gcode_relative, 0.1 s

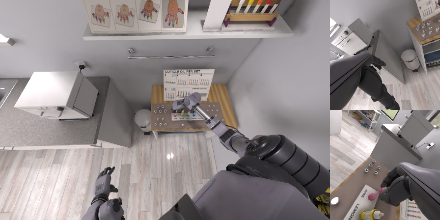R 419 -331 120, -1 -1 -100, 64 77 -2, 11, tips 14 33 124, 22 60 125, 5 58 125, -12 41 58, -27 39 53. L 300 260 230, 0 0 -100, -97 26 0, 96, tips 15 12 123, 26 -105 124, 5 -106 125, -16 -106 122, -40 -102 103. Base. Camera 206 -37 960, 31 -25 -92, -63 -78 0

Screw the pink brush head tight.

T1 G91 G1 X0.2 Y0.2 Z0.4 A0.1 B0.0 C-13.0 S0.0
